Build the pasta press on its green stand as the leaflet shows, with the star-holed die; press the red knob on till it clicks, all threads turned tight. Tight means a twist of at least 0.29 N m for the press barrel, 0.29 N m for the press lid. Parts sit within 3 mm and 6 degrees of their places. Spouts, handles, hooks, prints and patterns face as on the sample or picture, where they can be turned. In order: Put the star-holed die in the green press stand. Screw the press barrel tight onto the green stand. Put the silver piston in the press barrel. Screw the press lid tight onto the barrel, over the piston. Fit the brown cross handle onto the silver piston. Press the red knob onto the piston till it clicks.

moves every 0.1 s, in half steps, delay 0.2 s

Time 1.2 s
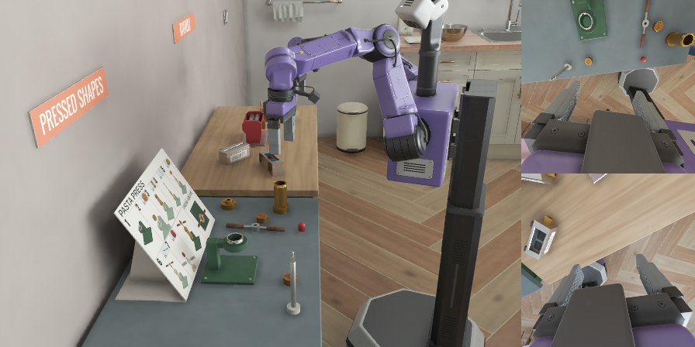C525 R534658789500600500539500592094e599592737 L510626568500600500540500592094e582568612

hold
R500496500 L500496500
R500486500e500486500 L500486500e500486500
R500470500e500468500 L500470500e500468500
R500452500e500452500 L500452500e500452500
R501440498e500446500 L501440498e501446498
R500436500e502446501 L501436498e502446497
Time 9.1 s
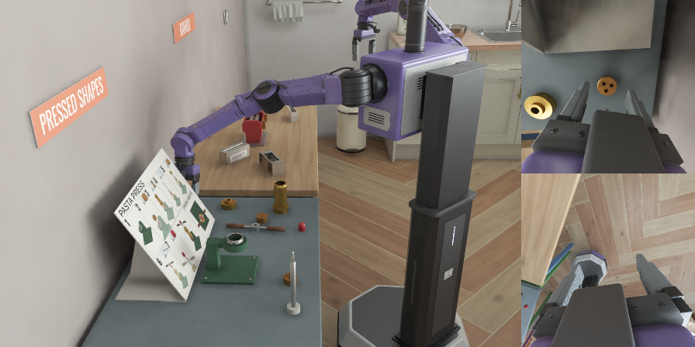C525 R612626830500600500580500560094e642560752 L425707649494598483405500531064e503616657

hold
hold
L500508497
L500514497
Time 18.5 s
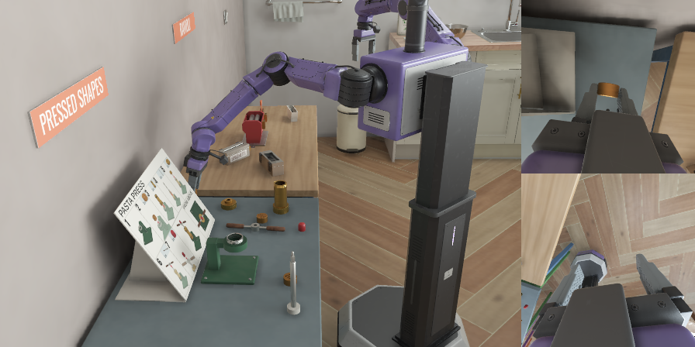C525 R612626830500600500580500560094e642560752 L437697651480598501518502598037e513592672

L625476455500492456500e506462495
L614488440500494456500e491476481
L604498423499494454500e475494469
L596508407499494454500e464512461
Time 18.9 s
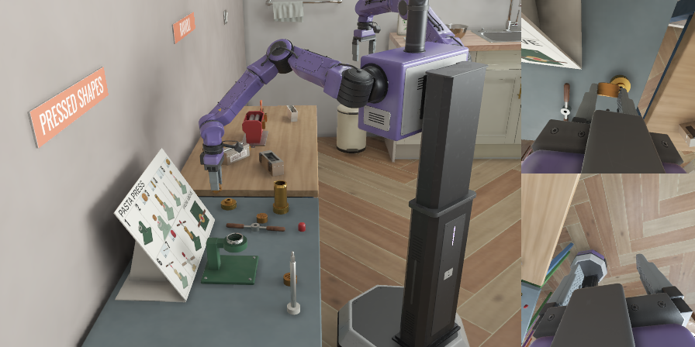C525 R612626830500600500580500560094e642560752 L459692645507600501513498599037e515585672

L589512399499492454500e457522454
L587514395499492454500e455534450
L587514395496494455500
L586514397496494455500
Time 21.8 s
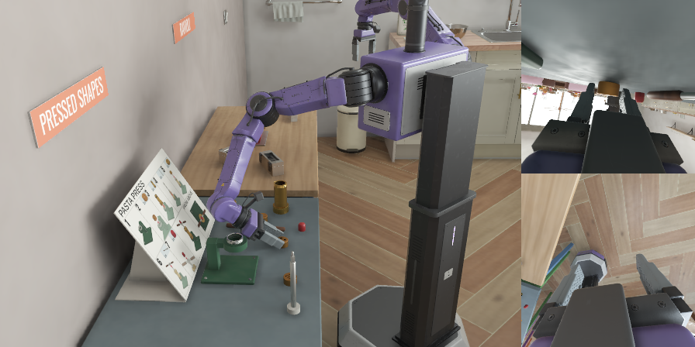C525 R612626830500600500580500560094e642560752 L509713588581559501499500600064e497620635

hold
L500498500500500507500
L500496500500500517500
L502494501499498529500
L502494501498498536500
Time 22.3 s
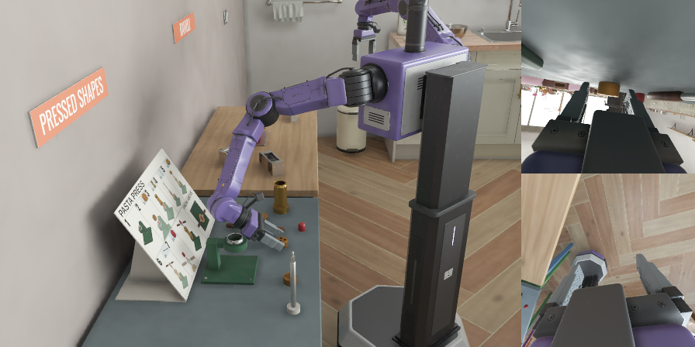C525 R612626830500600500580500560094e642560752 L508713588578562501499500600064e497619637

L502492501497498540500
L500490500498500543500
L500490500498500543500
L500488500498500543500e504448525
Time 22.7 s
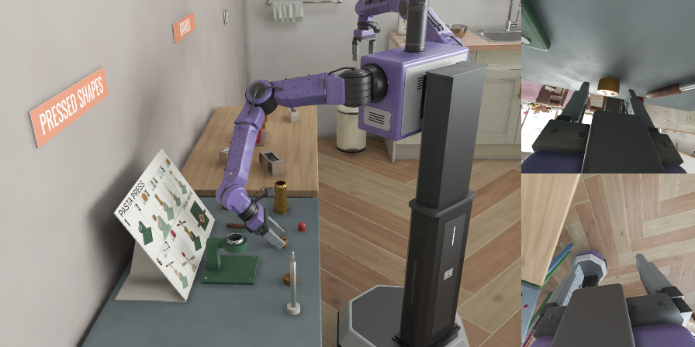C525 R612626830500600500580500560094e642560752 L509712588562579501498500600064e497609643

Re498500499 L500488500498498543500e504448518
L500488500498498543500e504446511
L500488500501498543500e502446497
L500488500501498543500e501444486
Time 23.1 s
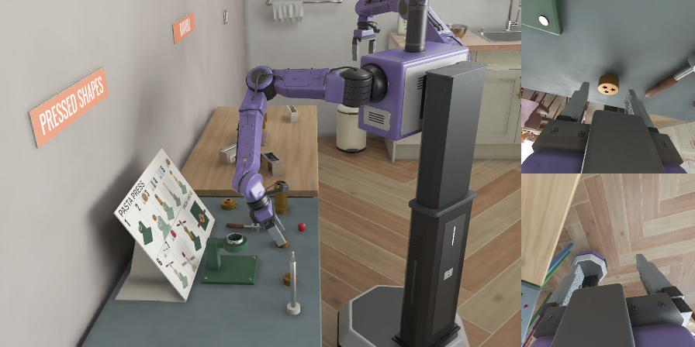C525 R612626830500600500580500560094e641560752 L508709588535594500496501600064e498600646

L501488498499498542500
L503488500497500540500
L503490500498500536500
L503492500499500529500
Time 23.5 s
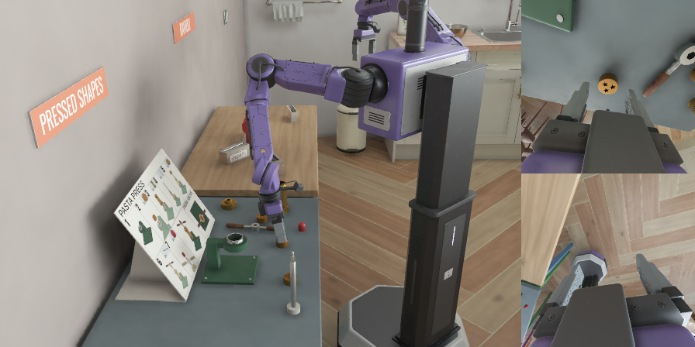C525 R612626830500600500580500560094e641560752 L509708588513599501495500600064e498590643

L501494498
hold
hold
hold
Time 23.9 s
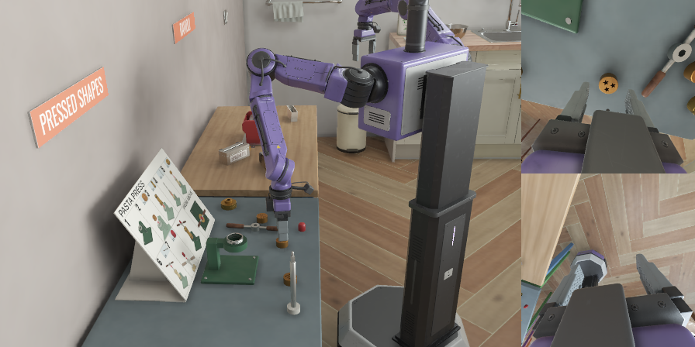C525 R612626830500600500580500560094e641560752 L509706588500600500495500600064e498587641

L499508502
L499518502
L499528502502500501500
L500532500
L500530500
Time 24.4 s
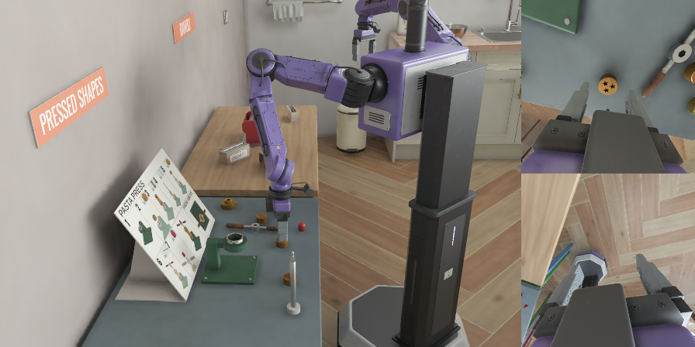C525 R612626830500600500580500560094e641560752 L509708588500600500495500600064e497589640

L500524500
L499514502
hold
L500502500
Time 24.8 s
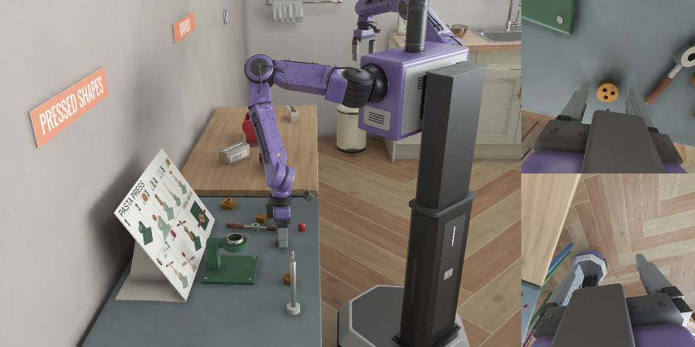C525 R612626830500600500580500560094e641560752 L509713588500600501495499600064e496592637

L501500498500500500460
L500500500500500500460
L500500500500500500460
L500500500500500500490
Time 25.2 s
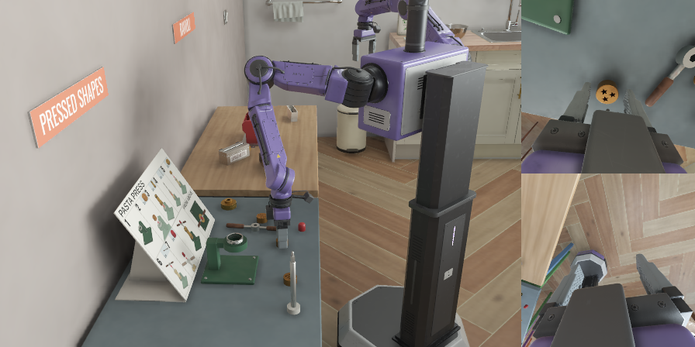C525 R612626830500600500580500560094e641560752 L509714588500600501495499600037e496592637

L500498500500498500490
L500490500500492500490
L500478500500482500500
L501464498500472500500
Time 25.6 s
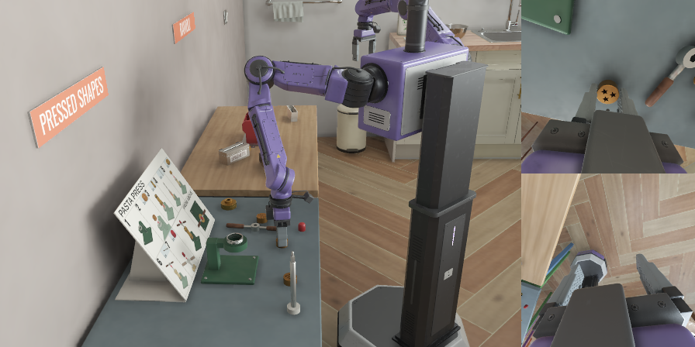C525 R612626830500600500580500560094e641560752 L509714588500600501494499600037e496592637

L500454497500462500500
L493446492500458500500
L485442487500456500500
L475442477500456500500
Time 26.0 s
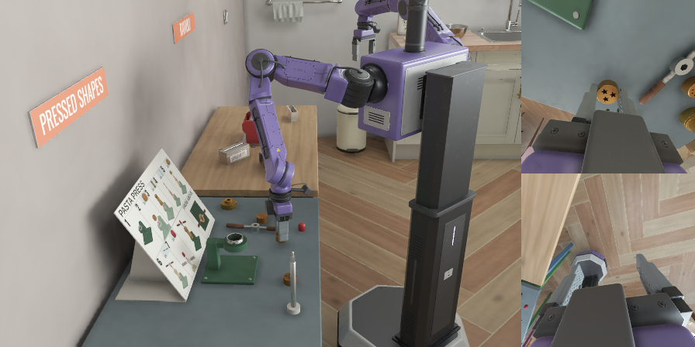C525 R612626830500600500580500560094e641560752 L508706588500600501473499596037e498584637

L470442470500456500500
L466442465500456500500e512470504
L465442467500456500500
L463440465500456500500
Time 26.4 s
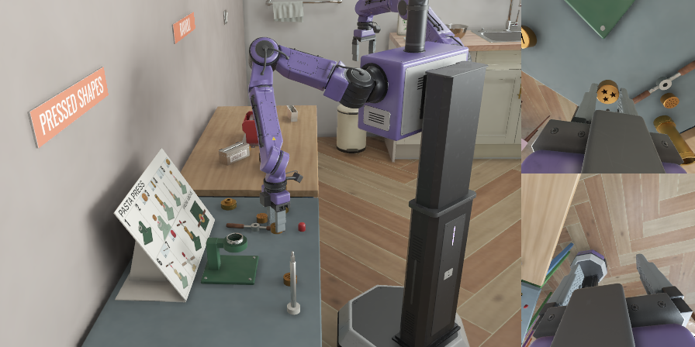C525 R612626830500600500580500560094e641560752 L503696583500600501449499586037e500577637

L465442467500454500500
L463442465499454502500
L465444464499454502500
L461448461500456500500
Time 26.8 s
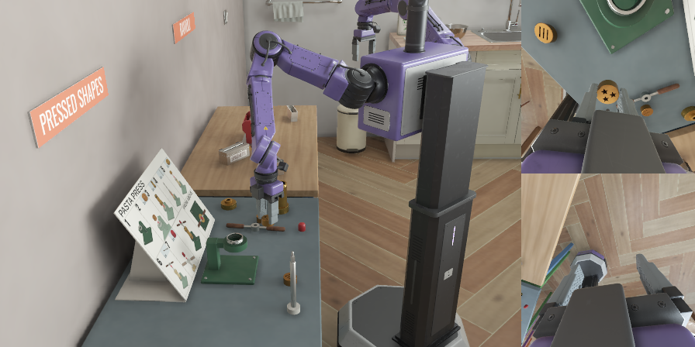C525 R612626830500600500580500560094e641561752 L497686577500600501427500568037e502573637

L458456459500456500500e497502490
L454470454500456500500
L451480452500456500500
L448490449500454500500
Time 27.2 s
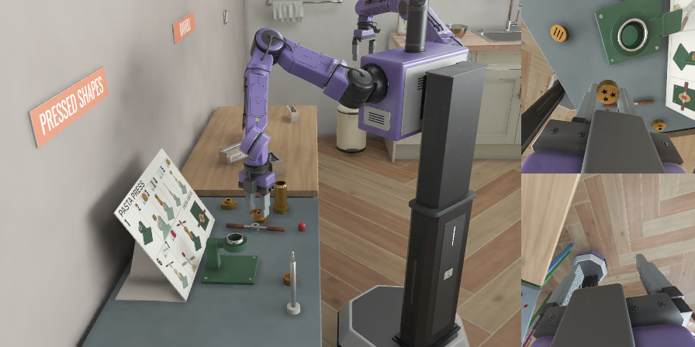C525 R612626830500600500580500560094e641560752 L488677569500600500410500543037e502572636

L446496448499454502500
L448500449499454502500
L454502454499456502500
L463508465500456500500e489528472
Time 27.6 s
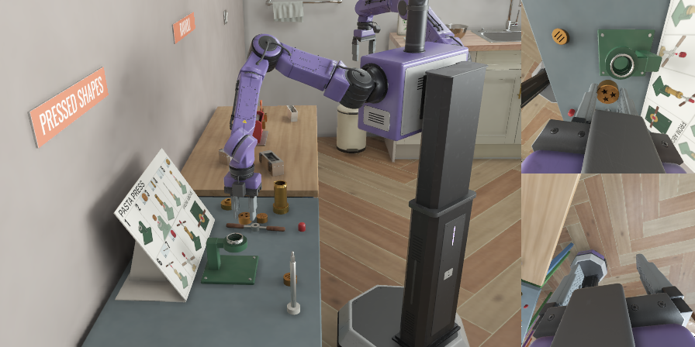C525 R612626830500600500580500560094e641560752 L480677561500600500402500520037e500576628

L475514477500458500500
L488518489500464500500
L496516495499472502500
L500510500499482502500
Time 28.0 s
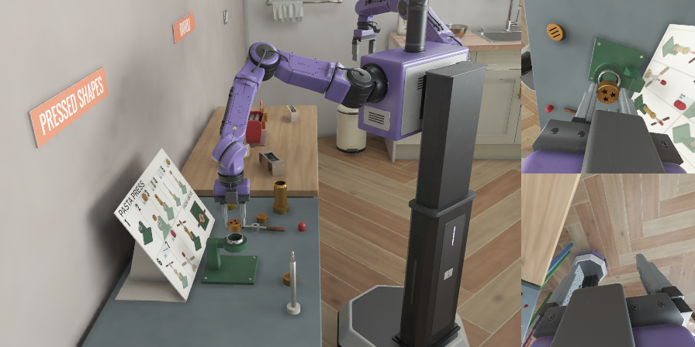C525 R612626830500600500580500560094e641560752 L475680556500600500400500492037e498580623

hold
hold
hold
L502504501
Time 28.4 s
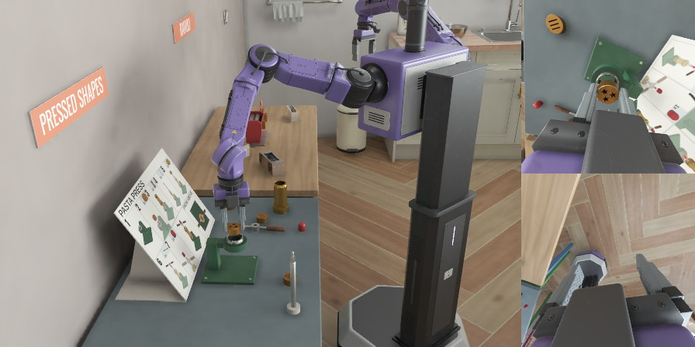C525 R612626830500600500580500560094e641560752 L475681556499600500401499486037e498581623

L502510501
L503516500
L502520501
L502522501
L500520500
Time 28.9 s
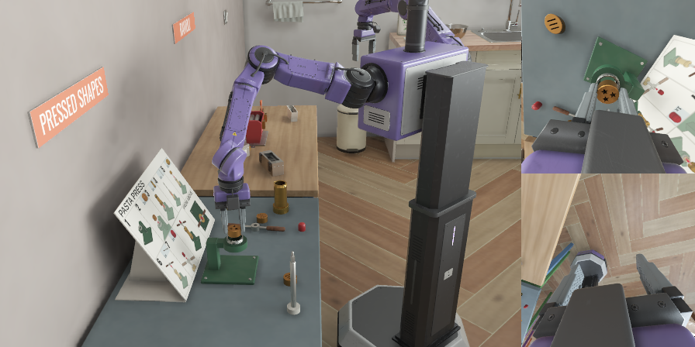C525 R612626830500600500580500560094e641560752 L475684556499600500401499486037e498582622

L500516500
L500512500
hold
hold
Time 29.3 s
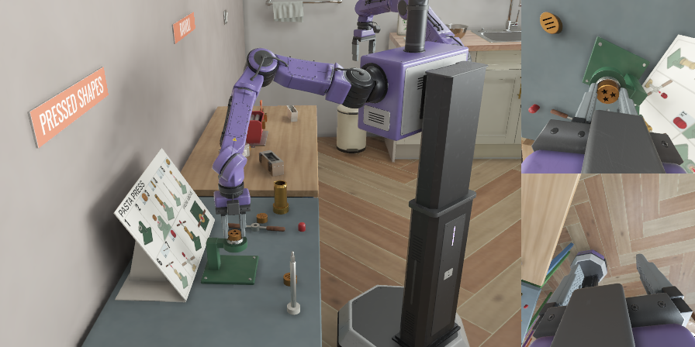C525 R612626830500600500580500560094e641560752 L475687556499600500401499486037e497584621

hold
L502500501500500500516
hold
hold
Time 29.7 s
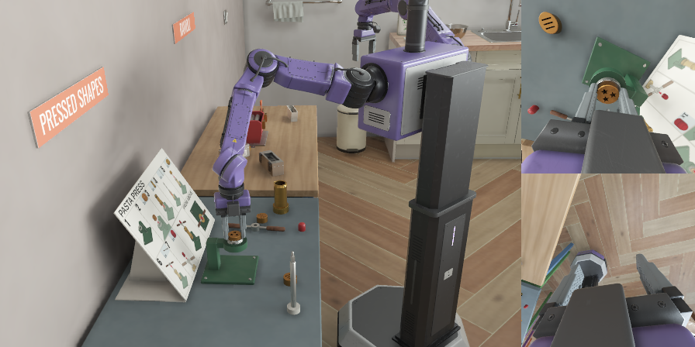C525 R612626830500600500580500560094e641560752 L475688556499600500401499486052e497584621

L500500500
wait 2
L502484501500492500500
L502470507500484500500
L511458526500472500500
L519460549500464500519e510470557
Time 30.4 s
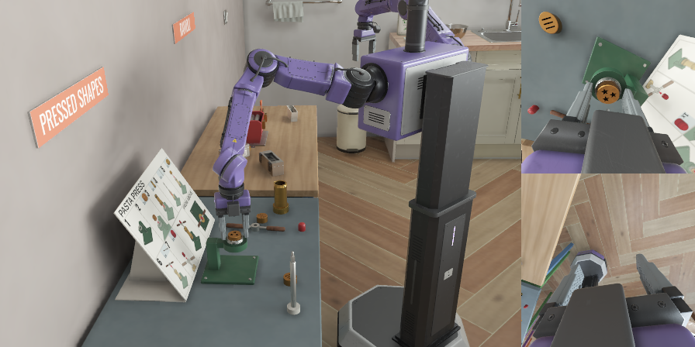C525 R612626830500600500580500560094e641560752 L475686556499600500401499484053e497582622

L531472580500460500500
L540486601501458498500
L544496615501458498500
L548500617501458498500e535466591
